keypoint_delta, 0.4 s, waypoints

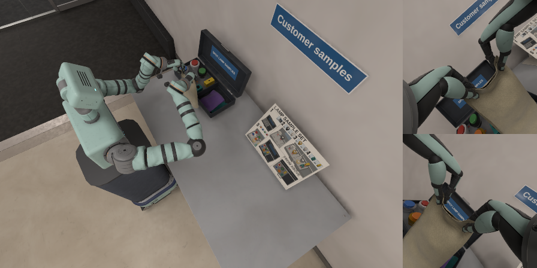R -66 860 746, 13 90 42, 53 -42 73, 0, tips 11 35 105, 14 45 106, 2 42 105. L -119 857 810, 44 90 6, -82 42 -40, 0, tips 13 -32 106, 18 -41 105, 6 -40 107. Base. Camera 1207, -1 90 44, 100 2 0

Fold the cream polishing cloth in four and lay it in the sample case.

R530506507504500498505500497t503521492i502485494m501494497 L533507509501500497501500496t502476491i498513494m498508496 B500500500
